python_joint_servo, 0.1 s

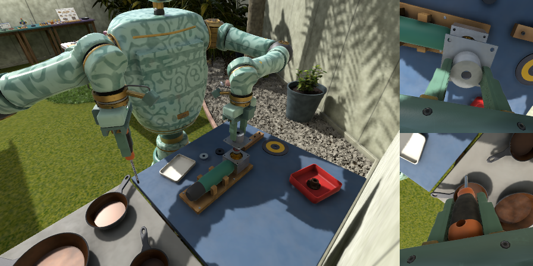R joints 91 65 -69 120 146 -135 -136, 399 -308 271, -1 -3 -100, 88 -47 1, 30. L joints 86 20 -84 101 119 -115 125, 438 42 165, 0 0 -100, -11 99 0, 39. Torso joints 348. Base. Camera 830 -385 585, -67 46 -58, 60 80 -5
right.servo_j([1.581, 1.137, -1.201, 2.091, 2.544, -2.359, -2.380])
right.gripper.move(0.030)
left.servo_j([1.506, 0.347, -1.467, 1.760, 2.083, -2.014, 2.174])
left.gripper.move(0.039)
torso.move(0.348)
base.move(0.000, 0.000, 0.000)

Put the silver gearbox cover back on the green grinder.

right.servo_j([1.583, 1.137, -1.201, 2.091, 2.547, -2.361, -2.379])
right.gripper.move(0.000)
left.servo_j([1.495, 0.345, -1.462, 1.759, 2.075, -2.019, 2.176])
left.gripper.move(0.000)
